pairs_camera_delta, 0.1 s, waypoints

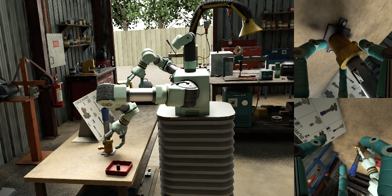R -110 -68 1798, -49 87 10, 52 38 -77, 80, tips 0 -48 147, 41 24 146, -42 24 146. L -209 254 1575, -51 79 34, -64 -8 -77, 73, tips 0 45 147, 38 -23 147, -39 -22 146. Base. Camera 653, -5 -97 -22

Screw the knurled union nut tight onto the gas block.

R: position x=+0 y=+0 z=-2 rotation rx=+0.2 ry=+0.2 rz=-0.2 grip=-1 index index_x=-1 index_y=-1 index_z=-1 middle middle_x=+0 middle_y=+0 middle_z=+0 | L: position x=-2 y=-3 z=+14 rotation rx=-2.7 ry=-44.2 rz=-10.4 grip=-1 thumb thumb_x=+0 thumb_y=+1 thumb_z=+0 index index_x=+0 index_y=+0 index_z=+0 middle middle_x=+0 middle_y=+0 middle_z=+0 | base forward=+0 left=+0 turn_left=+0.0
